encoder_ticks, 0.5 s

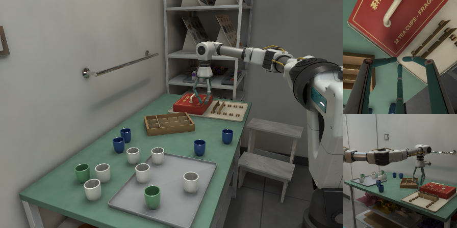R joints 72 87 -58 62 -95 96 -26, 441 -709 87, -1 0 -100, -100 -3 1, 18, tips 0 -16 199, 13 8 199, -13 8 199. Torso joints 268. Base. Camera 295 627 548, 23 -90 -37, -97 -24 -3
2868,3033,1383,2757,965,3141,1747,18,0,-16,199,13,8,199,-13,8,199,268,0,0,2048

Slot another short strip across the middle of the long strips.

2810,3123,1352,2652,1040,3080,1678,18,0,-15,199,13,7,199,-13,8,199,268,0,0,2048
